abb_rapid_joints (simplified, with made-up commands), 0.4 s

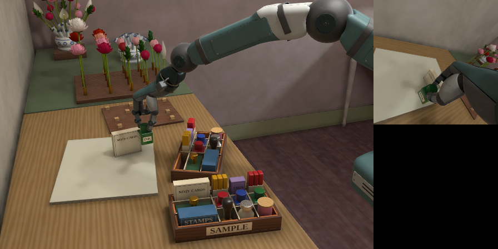R joints -53 53 62 26 14, 500 611 132, -9 11 -99, 75 66 0, 10, tips 15 29 125, 16 64 126, 7 44 64. Torso joints 618. Base. Camera -547 720 637, 88 -19 -44, -23 -97 -2
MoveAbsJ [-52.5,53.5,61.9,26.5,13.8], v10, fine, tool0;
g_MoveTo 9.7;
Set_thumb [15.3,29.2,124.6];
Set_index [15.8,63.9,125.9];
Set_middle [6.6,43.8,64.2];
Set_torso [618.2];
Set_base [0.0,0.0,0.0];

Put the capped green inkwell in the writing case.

MoveAbsJ [-46.6,42.0,78.4,20.4,21.0], v300, fine, tool0;
g_MoveTo 0.0;
Set_thumb [16.2,40.8,121.6];
Set_index [17.2,52.7,122.8];
Set_middle [6.6,44.8,62.5];
